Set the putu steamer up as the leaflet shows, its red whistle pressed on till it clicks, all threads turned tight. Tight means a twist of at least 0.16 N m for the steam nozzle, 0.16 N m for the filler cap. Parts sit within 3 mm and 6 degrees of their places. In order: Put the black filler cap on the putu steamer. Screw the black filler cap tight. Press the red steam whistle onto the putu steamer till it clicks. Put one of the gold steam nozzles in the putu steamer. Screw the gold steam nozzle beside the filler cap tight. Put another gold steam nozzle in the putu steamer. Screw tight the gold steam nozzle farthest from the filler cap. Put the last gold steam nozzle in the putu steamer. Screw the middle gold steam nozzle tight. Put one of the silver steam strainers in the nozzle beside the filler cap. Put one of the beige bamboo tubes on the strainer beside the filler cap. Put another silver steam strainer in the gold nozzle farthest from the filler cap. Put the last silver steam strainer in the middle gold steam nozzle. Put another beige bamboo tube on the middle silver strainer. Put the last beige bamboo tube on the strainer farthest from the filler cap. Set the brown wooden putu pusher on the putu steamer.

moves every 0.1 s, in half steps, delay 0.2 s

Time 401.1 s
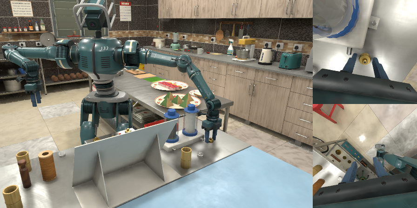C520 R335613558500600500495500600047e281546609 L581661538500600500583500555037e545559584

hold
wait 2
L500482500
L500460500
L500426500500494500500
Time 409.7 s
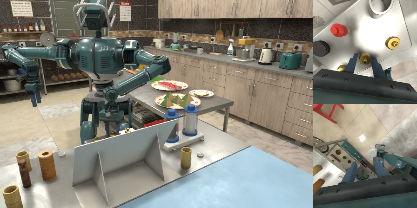C520 R335613558500600500495500600047e281546609 L450636509500600500400500500041e511553542

L500500500500386500500
L500500500500386500500
L500500500500386502500
L500500500500386502500
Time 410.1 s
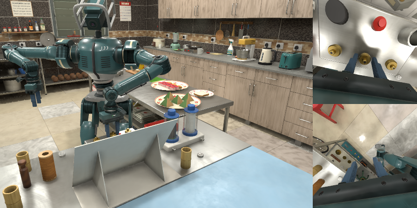C520 R335613558500600500495500600047e281546609 L450637509500600500433500426041e511553542

L500500500502386500500e500500500
L500500500502386500500
L500500500500386500500
L500502500500386500500
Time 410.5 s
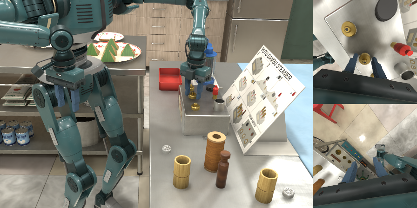C528 R435621472500600500413500549047e364553453 L539644543500600500590500456041e544562612

L500500500500386500500e500502500
L500500500500386500500
L498500501500388500500
L498500501500386500500
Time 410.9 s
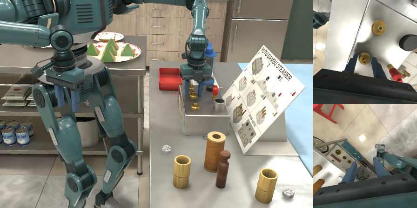C528 R435621472500600500413500549047e364554453 L539644543500600500593500538041e544563612

L500500500500386500500e500502500
L502500499500386500500
L502500499500386500500
L500500500500386500500
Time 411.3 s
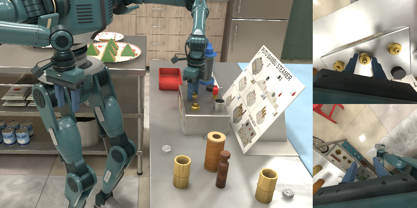C528 R435621472500600500413500549047e364554453 L539644543500600500534500594041e544564613

L500500500500386500500e500500500
L498500501500386500500
L499500498500412500480
L498502501500456500500
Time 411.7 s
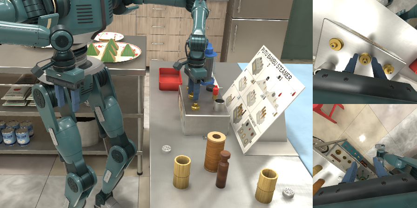C528 R435621472500600500413500549047e364554453 L539644543500600500453500588041e544564613

L500500500
hold
hold
hold
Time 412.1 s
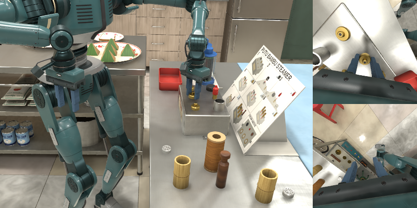C528 R435621472500600500413500549047e364554453 L539644543500600500437500577033e543565613

L500500500500526500500
L500500500500574500500
L500500500500610500500
L500500500500620500500
L500500500500622500500e501492497
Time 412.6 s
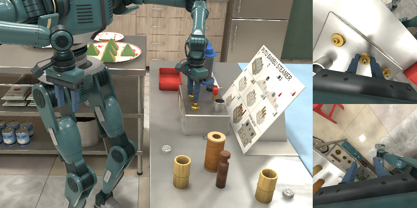C528 R435621472500600500413500549047e364554453 L539644543500600500478500598033e543565613

L500500500500622500500
L502500499500622500500
L502500499500622500500e501492497
L502500499499622498500
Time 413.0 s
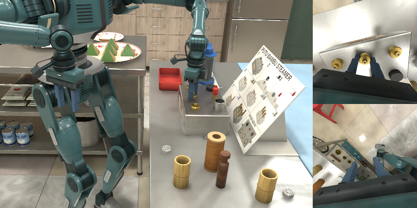C528 R435621472500600500413500549047e364554453 L539644543500600500562500578033e544564613

L502500499499622498500
L502500499500622500500
L502500499500622500500e501490497
L502500499499622498500
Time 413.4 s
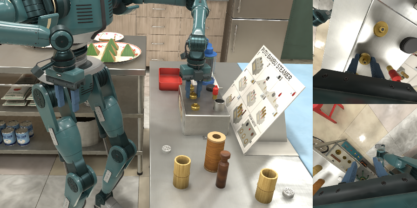C528 R435621472500600500413500549047e364554453 L539644543500600500600500500033e544563613

L502500499499624498500
L502500499499622498500
L502500499499624498500
L500500500499622498500e501490497
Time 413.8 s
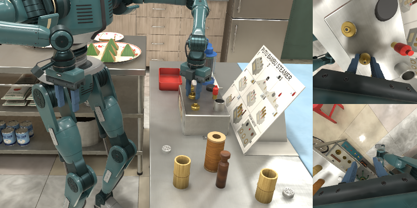C528 R435621472500600500413500549047e364554453 L539644543500600500562500422033e544562612

L500500500499622498500
L500500500499622498500
L500500500500622500500
L500500500500622500500
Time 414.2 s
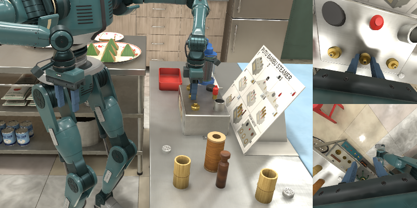C528 R435621472500600500413500549047e364554454 L539645543500600500477500403033e544560612

L500500500500624500500e500494500
L500500500500622500500
L500500500500620500500
L500500500500596500500
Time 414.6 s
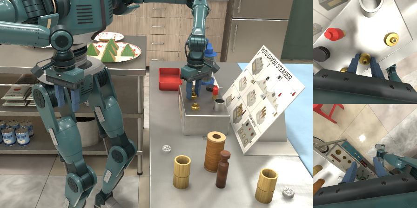C528 R435621472500600500413500549047e364554453 L539645543500600500410500457033e544560611

L500500500500548500500
hold
hold
L500500500500500500510
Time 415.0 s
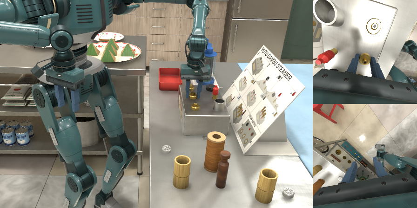C528 R435621472500600500413500549047e364554453 L539645543500600500400500499033e544560611

L500500500500500500508
hold
hold
L500500500500492500500
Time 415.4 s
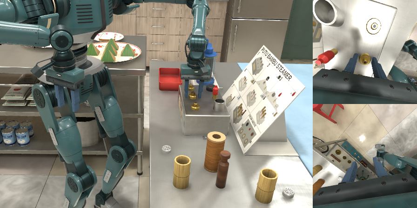C528 R435621472500600500413500549047e364554453 L539645543500600500400500499041e544560611

L500500500500450500500e500496500
L500500500500406500500
L500500500500382500500
L500500500500378500500
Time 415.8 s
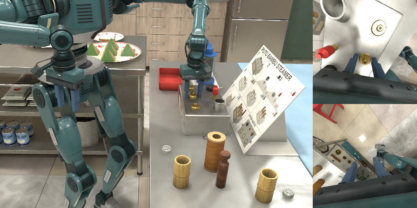C528 R435621472500600500413500549047e364553453 L539645543500600500407500464041e544560611

L500500500500378500500e500500500
L500500500498380501500
L500500500498378501500
L500500500500378500500
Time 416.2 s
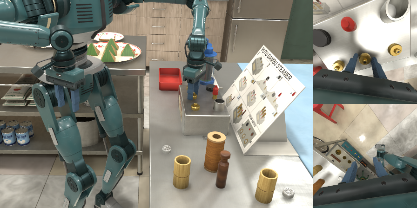C528 R435621472500600500413500549047e364553453 L539644543500600500469500405041e544560612

L500500500500378500500e500502500
L500500500500378500500
L500500500498378501500
L500500500498378501500e500504500
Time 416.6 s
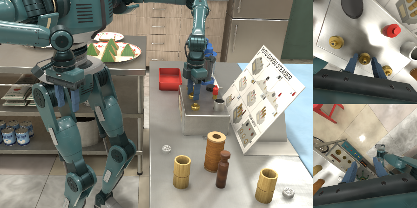C528 R435621472500600500413500549047e364553453 L539645543500600500555500417041e544562612

L500500500500378500500
L500500500500378500500
L500500500500378500500e500500500
L500500500498378501500
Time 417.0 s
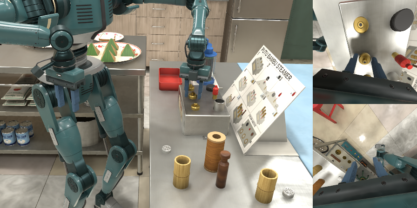C528 R435621472500600500413500549047e364554453 L539644543500600500600500492041e544563612

L500500500498378501500
L498500501501378502500
L500500500501378502500
L500500500500378500500e500500500
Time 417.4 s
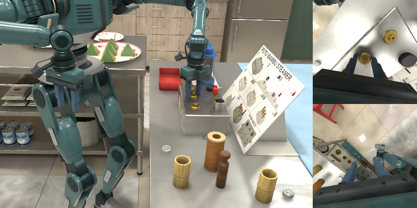C528 R435621472500600500413500549047e364554453 L539645543500600500569500573041e544564613

L500500500500378500500
L500500500500378500500
L500500500500378500500
L500500500500386500480
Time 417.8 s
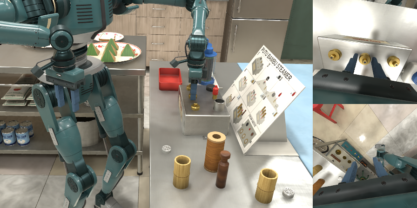C528 R435621472500600500413500549047e364554453 L539644543500600500486500599041e544565613

L500500500500428500500
L500500500500472500500
hold
L500502500500508500500
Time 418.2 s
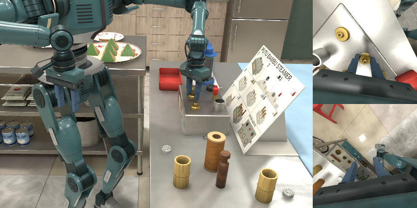C528 R435621472500600500413500549047e364554453 L539644543500600500436500577033e543566614

L500502500500552500500e501494497
L500502500500596500500
L500502500500618500500
L500502500500622500500e501494497
